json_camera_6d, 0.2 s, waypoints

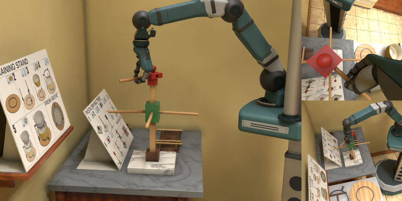R -53 -93 1694, -41 64 65, 48 76 -44, 7, tips 15 35 124, 21 57 125, 4 58 125. Base. Camera 754, 0 -97 -26
{"arm": {"position": [-0.053, -0.093, 1.694], "rotation": [0.776, -0.127, 0.618, 0.477, 0.759, -0.443], "gripper": 0.007, "thumb": [0.015, 0.035, 0.124], "index": [0.021, 0.057, 0.125], "middle": [0.004, 0.058, 0.125]}, "base": [0.000, 0.000, 0.000]}

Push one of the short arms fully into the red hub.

{"arm": {"position": [-0.049, -0.094, 1.697], "rotation": [0.776, -0.126, 0.618, 0.477, 0.758, -0.444], "gripper": 0.000, "thumb": [0.015, 0.047, 0.120], "index": [0.020, 0.049, 0.122], "middle": [0.004, 0.054, 0.123]}, "base": [0.000, 0.000, -0.001]}
